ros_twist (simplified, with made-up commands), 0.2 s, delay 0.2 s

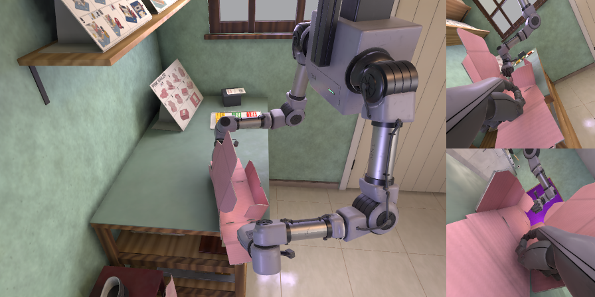R 417 -151 797, 36 27 -89, -7 96 26, 0, tips 33 78 94, 27 111 121, 5 40 64, -11 38 58, -27 36 54. L 369 225 824, 0 -31 -95, -1 95 -31, 0, tips 32 -78 95, 26 -110 122, 5 -40 64, -11 -38 58, -27 -36 54. Base. Camera 553 811 1653, -13 -80 -58, -98 19 -4

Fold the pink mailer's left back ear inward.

right_twist: {linear: {x: 0.000, y: 0.000, z: 0.000}, angular: {x: 0.00, y: 0.00, z: 0.00}}
right_gripper: {position: 0.000}
right_thumb: {thumb_x: 0.000, thumb_y: 0.000, thumb_z: 0.000}
right_index: {index_x: 0.000, index_y: 0.000, index_z: 0.000}
right_middle: {middle_x: 0.000, middle_y: 0.000, middle_z: 0.000}
right_ring: {ring_x: 0.000, ring_y: 0.000, ring_z: 0.000}
right_little: {little_x: 0.000, little_y: 0.000, little_z: 0.000}
left_twist: {linear: {x: 0.202, y: 0.033, z: -0.008}, angular: {x: -0.04, y: 0.08, z: 0.22}}
left_gripper: {position: 0.000}
left_thumb: {thumb_x: 0.000, thumb_y: 0.000, thumb_z: 0.000}
left_index: {index_x: 0.000, index_y: 0.000, index_z: 0.000}
left_middle: {middle_x: 0.000, middle_y: 0.000, middle_z: 0.000}
left_ring: {ring_x: 0.000, ring_y: 0.000, ring_z: 0.000}
left_little: {little_x: 0.000, little_y: 0.000, little_z: 0.000}
cmd_vel: {linear: {x: 0.000, y: 0.000}, angular: {z: 0.00}}
